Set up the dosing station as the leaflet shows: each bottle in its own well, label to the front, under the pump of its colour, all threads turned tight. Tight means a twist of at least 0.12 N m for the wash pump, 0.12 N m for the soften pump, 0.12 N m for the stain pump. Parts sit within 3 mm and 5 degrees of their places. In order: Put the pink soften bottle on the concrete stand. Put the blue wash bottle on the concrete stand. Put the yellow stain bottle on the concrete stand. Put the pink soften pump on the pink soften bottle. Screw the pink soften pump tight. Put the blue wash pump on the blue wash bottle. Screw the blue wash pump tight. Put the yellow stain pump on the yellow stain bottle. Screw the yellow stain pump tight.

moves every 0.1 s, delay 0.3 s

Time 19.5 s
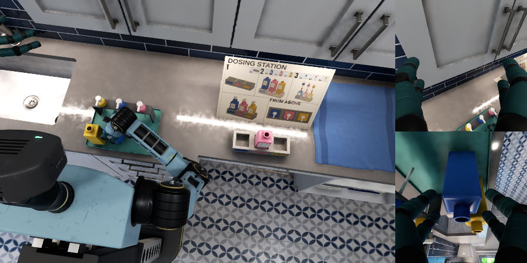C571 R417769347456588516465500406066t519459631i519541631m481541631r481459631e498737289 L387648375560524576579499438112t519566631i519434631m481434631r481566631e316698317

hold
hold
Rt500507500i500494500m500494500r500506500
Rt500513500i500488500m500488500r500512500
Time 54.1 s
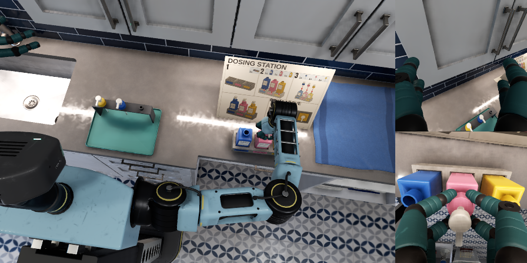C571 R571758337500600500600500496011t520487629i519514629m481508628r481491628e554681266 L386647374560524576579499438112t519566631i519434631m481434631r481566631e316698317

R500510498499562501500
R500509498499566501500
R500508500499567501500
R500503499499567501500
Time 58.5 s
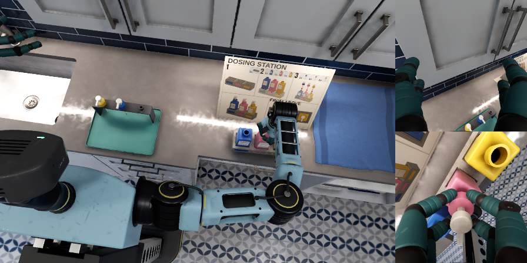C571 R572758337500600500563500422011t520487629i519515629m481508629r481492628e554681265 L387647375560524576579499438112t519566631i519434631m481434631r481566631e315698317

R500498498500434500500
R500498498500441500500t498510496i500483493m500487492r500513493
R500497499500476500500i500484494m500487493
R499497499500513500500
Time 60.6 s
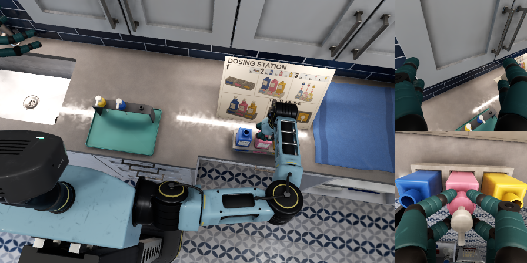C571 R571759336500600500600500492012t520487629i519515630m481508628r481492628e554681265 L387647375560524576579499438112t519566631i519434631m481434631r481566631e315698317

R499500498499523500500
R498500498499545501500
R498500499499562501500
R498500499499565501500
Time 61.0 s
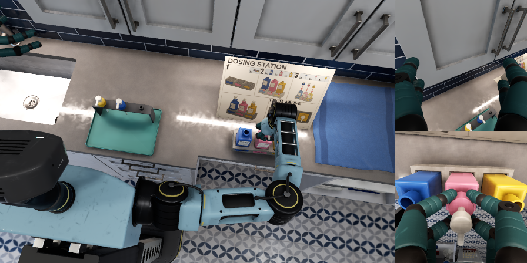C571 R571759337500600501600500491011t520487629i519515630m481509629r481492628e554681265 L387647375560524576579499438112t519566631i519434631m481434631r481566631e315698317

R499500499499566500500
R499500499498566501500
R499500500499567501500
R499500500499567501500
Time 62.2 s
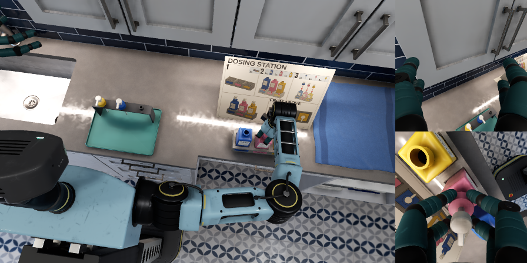C571 R571759337500600500425500434011t520487629i519515630m481509629r481492628e554682266 L387647374560524576579499438112t519566631i519434631m481434631r481566631e315698317

R500500499501566500500
R500500499500566500500
R500500499500566500500
R500500499500563500500t499509497m500486492
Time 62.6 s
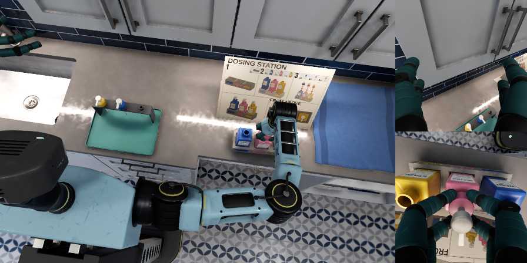C571 R571760337500600499400500510011t520487629i519515630m481509629r481492628e554682266 L387647374560524576579499438112t519566631i519434631m481434631r481566631e315698317

R500500499501544500500
hold
R499499499501507500500
hold
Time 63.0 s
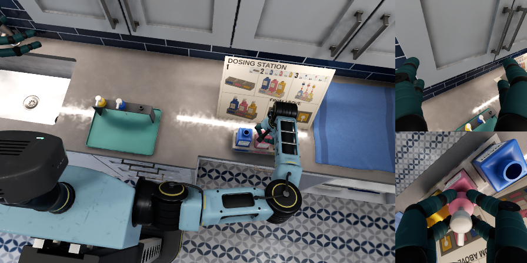C571 R571760337499600499436500577012t520487629i519515630m481508628r481492628e554682266 L387647374560524576579499438112t519566631i519434631m481434631r481566631e315698317

Ri500486495m500487493r500511494
R500500499t499507498i500489496m500490495r500509496
R500500499501499499500t500502500i500496499m500497499r500503499
R500500499500497499500t500499500i500501500m500501500r500499500
R500500499500493499500t500497500i500503500m500503500r500497500
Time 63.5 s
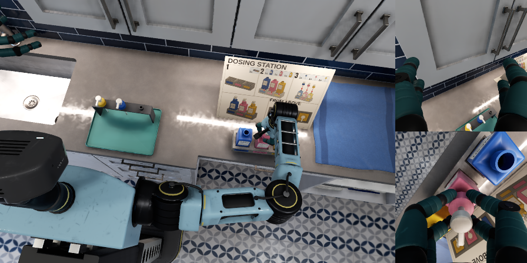C571 R571759337499600500446499584012t520487629i519515630m481508628r481492628e554682266 L387647374560524576579499438112t519566631i519434631m481434631r481566631e315698317

R499500500500487499500t500495500i500505500m500505500r500495500
R500500499501470500500t499488500i500511500m500516501r500484501
R499499499501453500500t499487501i500512501m500519502r500481502
R499499499501441500500t498490501i500506501m500513502r500481502
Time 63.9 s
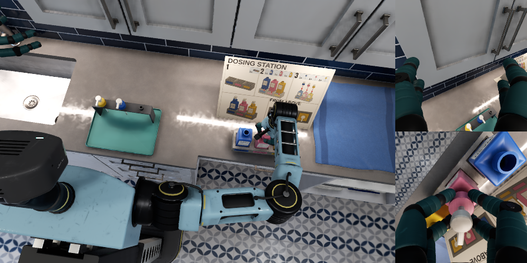C571 R572760337499600500441500581018t520484630i519518630m481510629r481490628e554682266 L387647374560524576579499438112t519566631i519434631m481434631r481566631e315698317

R499498499501437499500t499498501m500505501r500493502
R499499499501436499500i500499500r500500501
R499499499501436499500t500502500
R499499500500437500500
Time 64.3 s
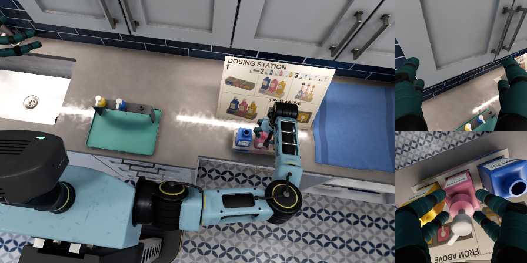C571 R572760337499600500407499537040t519471631i519528631m481527631r481471631e554682265 L387647374560524576579499438112t519566631i519434631m481434631r481566631e315698317

R499499500500437500500
R499499499500436500500
R499499498501436499500
R499499498501436499500
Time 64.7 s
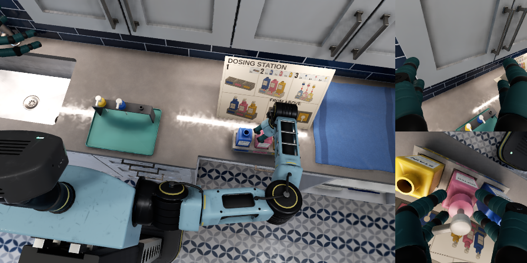C571 R572759337499600500412499453038t518473631i519527631m481527631r481473631e554682266 L387647374560524576579499438112t519566631i519434631m481434631r481566631e315698317

R500499499501436499500
R500499499500436500500
R499499500500437500500
R499499499500437500500
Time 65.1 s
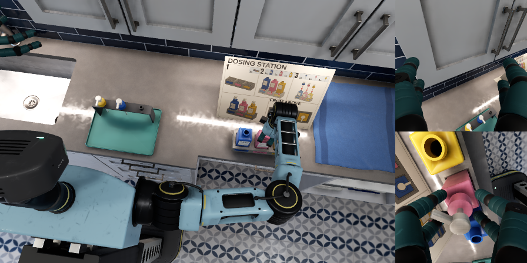C571 R572759337500600500462500408038t518473631i519527631m481527631r481473631e554682265 L387647374560524576579499438112t519566631i519434631m481434631r481566631e315698317

R499499499501436500500e501496501
R499498499501436500500
R500498499501436500500
R499499499501436500500
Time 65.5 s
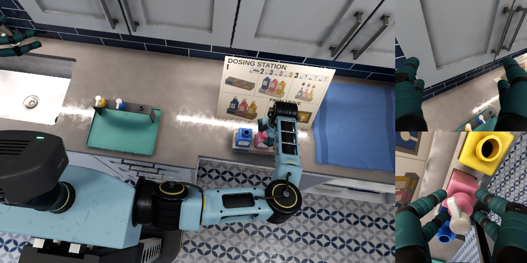C571 R572759337499600500547500412038t518473631i519527631m481527631r481473631e554682266 L387647375560524576579499438112t519566631i519434631m481434631r481566631e315698317

R499499499501436500500
R499499499501437500500
R499499499501437499500
R499499499501436499500
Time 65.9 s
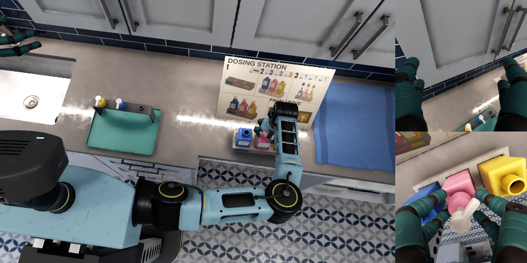C571 R572759337499600500592501461038t518473631i519527631m481527631r481473631e554681266 L387647374560524576579499438112t519566631i519434631m481434631r481566631e315698317

R499499499500440500500
R500499499500458500500
R500499500500479500500
hold
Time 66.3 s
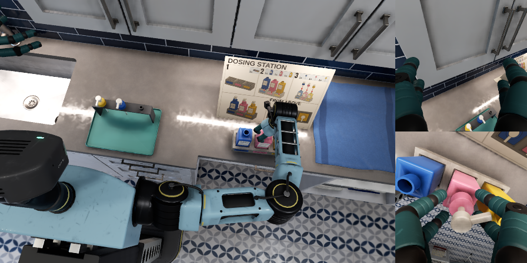C571 R572759337500600500593500537038t518473631i519527631m481527631r481473631e554681265 L387647375560524576579499438112t519566631i519434631m481434631r481566631e315698317

R499499499
R499499499500500500500
hold
hold
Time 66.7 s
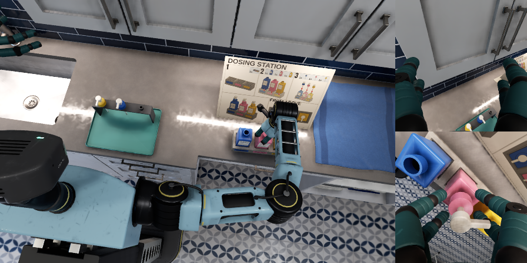C571 R572759337499600500579500561038t518473631i519527631m481527631r481473631e554682266 L387647375560524576579499438112t519566631i519434631m481434631r481566631e315698317

hold
hold
R498499499
hold
R498499498
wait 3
Rt500506500i500494500m500494500r500506500
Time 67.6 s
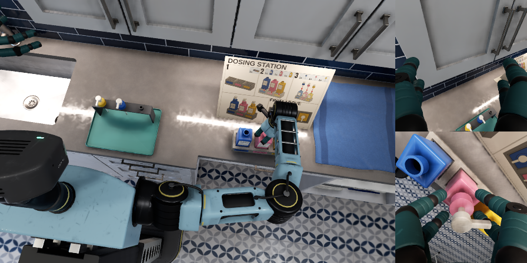C571 R571759337499600500579500561038t518473631i519527631m481527631r481473631e554681266 L387647375560524576579499438112t519566631i519434631m481434631r481566631e315698317

Rt500512500i500488500m500488500r500512500
Rt500512500i500488500m500488500r500512500
Rt500502499i500496499m500495499r500505499
Rt500507498i500488496m500488496r500513496
Rt500503500i500496499m500496499r500504499
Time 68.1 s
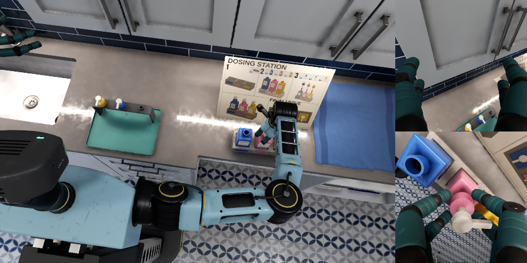C571 R571759337499600500579500561023t518481631i519520631m481520631r481480631e554681266 L387647375560524576579499438112t519566631i519434631m481434631r481566631e315698317

Rt500507498i500491497m500491497r500510496
Rt500510496i500485494m500486494r500516493
R499499499500504500500t500509496r500515494
R499499499500522500500t500507497i500487495m500487495r500513495
R499499499500543500500t500506498m500488496r500512495
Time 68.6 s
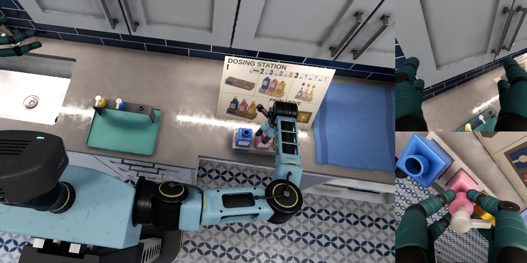C571 R571759337499600500579500561013t518486631i519515630m481514630r481486631e554681266 L387647375560524576579499438112t519566631i519434631m481434631r481566631e315698317

R499499499500558500500t500507498m500488495r500513495
R499499499500564500500t500508497i500486494m500486494r500514494
R499500499500566500500t500509496i500484493m500485493r500516493
R499500499499566500500
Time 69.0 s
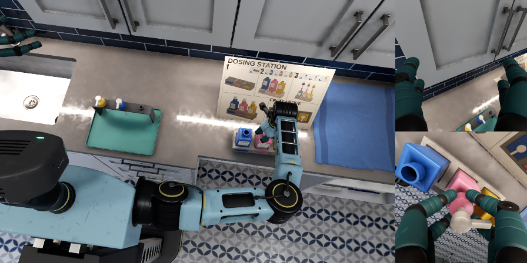C571 R571759337499600500595501533011t519487630i519514630m481513630r481487630e554681266 L387647375560524576579499438112t519566631i519434631m481434631r481566631e315698317

R499499499499566500500t499508497i500485494m500486494r500515494
R499499499500566500500
R499499499500566500500
R499499499500566500500
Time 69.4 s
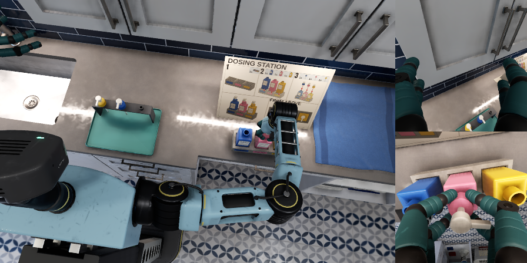C571 R571759337500600500593501464010t519488630i519514630m481513630r481487630e554682266 L387647374560524576579499438112t519566631i519434631m481434631r481566631e315698317

R499499499500566500500
R499500499499566500500i500487494m500487494r500514494
R499500499499566500500
R498499499500566501500
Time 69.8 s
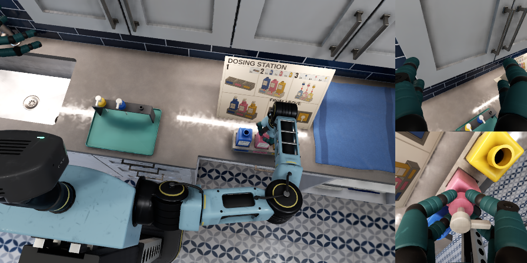C571 R571759337500600500539500408010t519487630i519513630m481513630r481487630e554682266 L387647375560524576579499438112t519566631i519434631m481434631r481566631e315698317

R498499499500566500500
R499499499500565500500
R499500499499565500500
R499500499500566501500
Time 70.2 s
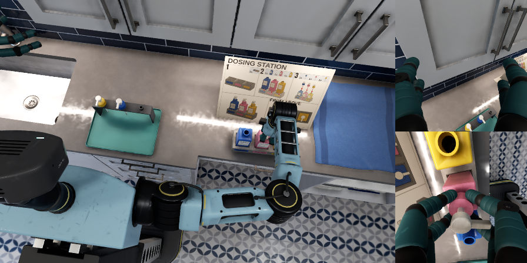C571 R571759337500600500461500408010t519487630i519514630m481513630r481487630e554682266 L387647374560524576579499438112t519566631i519434631m481434631r481566631e315698317

R499500499500566501500
R499500499500566501500
R499500499500566500500
R499500499500566500500
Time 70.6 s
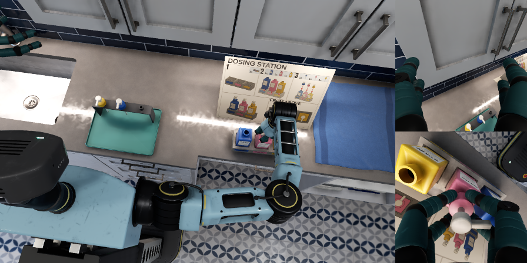C571 R571760337500600500403500474010t519487630i519513630m481513630r481487630e554682266 L387647374560524576579499438112t519566631i519434631m481434631r481566631e315698317

R499500499500566500500
R499500499500562501500
R499500499500543501500
R499500499500522501500
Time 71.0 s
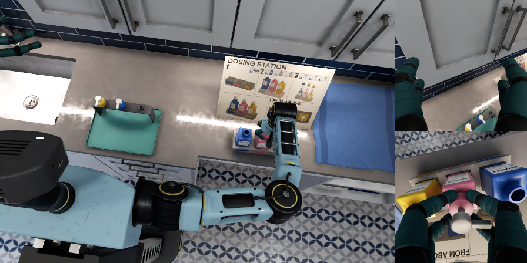C571 R571760337500600500410500543010t519487630i519513630m481513630r481487630e554682266 L387647374560524576579499438112t519566631i519434631m481434631r481566631e315698317

hold
hold
hold
R499499499500499500500t500506498i500490496m500490496r500510496
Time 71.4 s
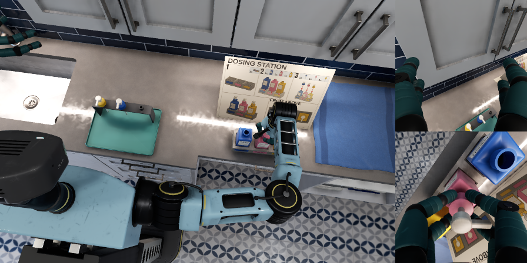C571 R571760337500600500447500585010t519487630i519513630m481513630r481487630e554683266 L387647374560524576579499438112t519566631i519434631m481434631r481566631e315698317

R499499499500498500500t500502500i500496499m500497499r500504499
R499500499500494500500t500499500i500501500m500501500r500499500
R499500499500486500500t500497500i500503500m500503500r500497500
R499500499500469500500t500495500i500504500m500505500r500495500
R499500499501452500500t500488500i500511500m500512500r500488500
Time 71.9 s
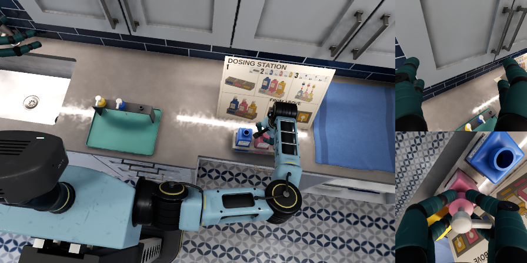C571 R571760337499600500447500585012t519487630i519514630m481513630r481486631e554683266 L387647375560524576579499438112t519566631i519434631m481434631r481566631e315698317

R499499499501440500500t500488500i500512500m500514500r500488500
R499499499501435499500t500493501i500507501m500509501r500492501
R499498499501434499500m500503501r500497501
R499499499501434499500
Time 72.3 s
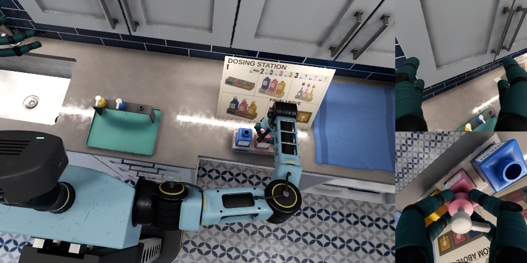C571 R571760337499600500418499557028t519478630i519522630m481521630r481478631e554683266 L387647375560524576579499438112t519566631i519434631m481434631r481566631e315698317

R499499499500434500500r500501500
R499499499500434500500
R499499499500435500500
R500499499501435499500
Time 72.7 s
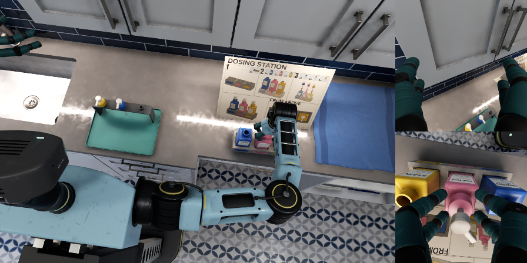C571 R571760337500600500402500480037t519473631i519527631m481527631r481473632e554683266 L387647374560524576579499438112t519566631i519434631m481434631r481566631e315698317

R500499499501435499500
R499499499501434500500
R499499499500434500500
R499499499500434500500
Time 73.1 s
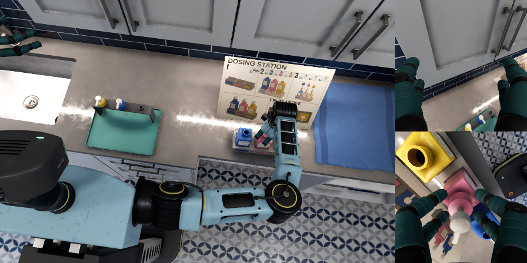C571 R571760337499600500438499422037t519474631i519527631m481527631r481473631e554683266 L387647375560524576579499438112t519566631i519434631m481434631r481566631e315698317

R499499499501434499500
R499499499501434500500
R499499498501434500500
R499499498501435500500
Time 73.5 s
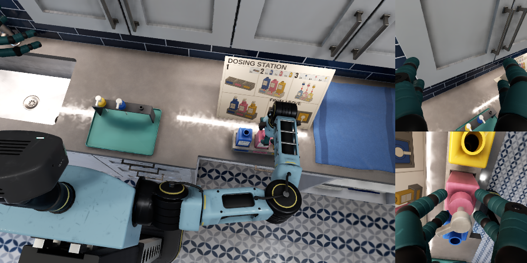C571 R571760337499600500523500403037t519474631i519527631m481527631r481473631e554683266 L387647374560524576579499438112t519566631i519434631m481434631r481566631e315698317

R499499499501435500500
R500499499501435500500
R500499499500434500500
R499499499501434499500
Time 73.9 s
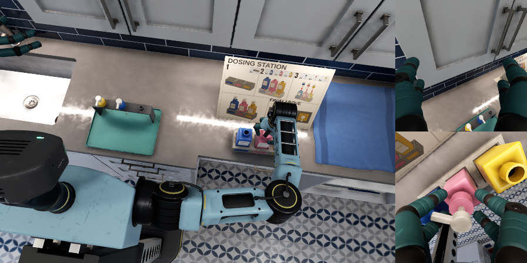C571 R571760337499600500581500441037t519474631i519527631m481527631r481473631e554683266 L387647374560524576579499438112t519566631i519434631m481434631r481566631e315698317

R499499499501434499500
R499499499501438500500
R499499499500457500500
R499499499500478500500
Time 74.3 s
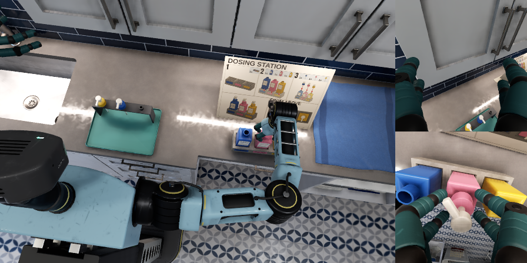C571 R571760337499600500598501517037t519474631i519527631m481527631r481473631e554683266 L387647375560524576579499438112t519566631i519434631m481434631r481566631e315698317

hold
hold
hold
Rt500506500i500494500m500494500r500507500
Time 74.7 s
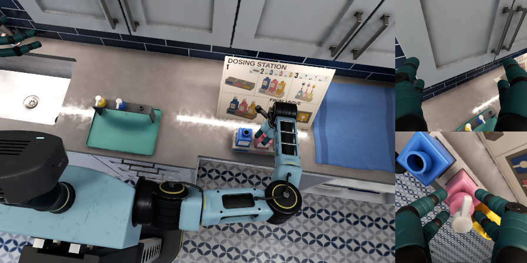C571 R571759337500600500573500569037t519474631i519527631m481527631r481473631e554683265 L387647374560524576579499438112t519566631i519434631m481434631r481566631e315698317

Rt500512500i500488500m500488500r500513500
Rt500505500i500496500m500496500r500504500
Rt500506498i500491497m500491497r500509497
Rt500504500i500495500m500495500r500504500
Rt500506499i500491498m500492498r500509498
